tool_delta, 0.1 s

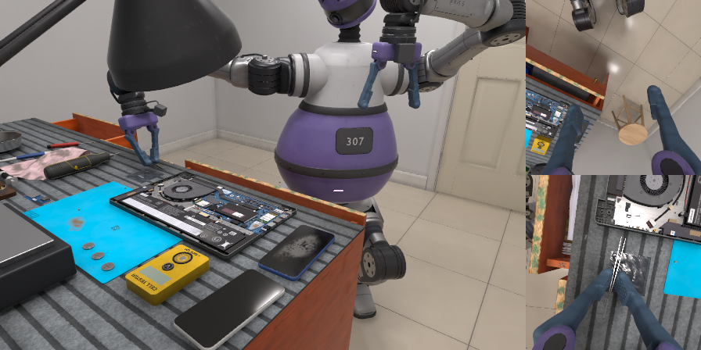R -289 334 906, 24 95 -21, -67 1 -74, 5. L 270 158 791, 0 100 0, 99 0 13, 100. Camera 1126, 0 38 92, 100 -1 0

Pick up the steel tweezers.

R503528495499498500503 L500500500
